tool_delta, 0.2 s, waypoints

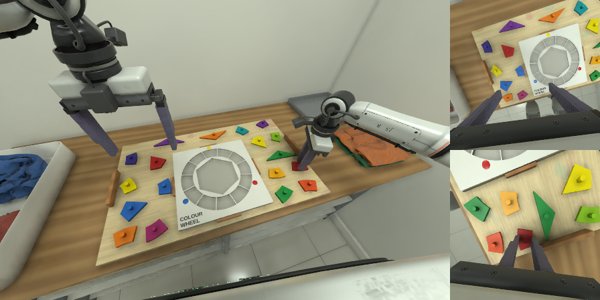R 302 477 359, 0 100 0, 22 0 98, 32. L -193 258 243, 0 100 0, 99 0 14, 128. Base. Camera 520, 0 74 67, 100 0 0

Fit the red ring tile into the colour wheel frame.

R500500504500500500500 B500500500
